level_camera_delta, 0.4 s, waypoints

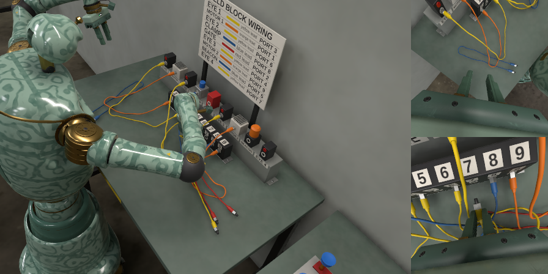R 65 1017 981, 18 97 13, 61 -1 -79, 13. L -331 822 1332, 31 94 -14, -44 1 -90, 32. Base. Camera 1937, 8 71 70, 99 -12 0

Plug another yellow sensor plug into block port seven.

R509527506501501500487 L500500500500500500500 B500500500
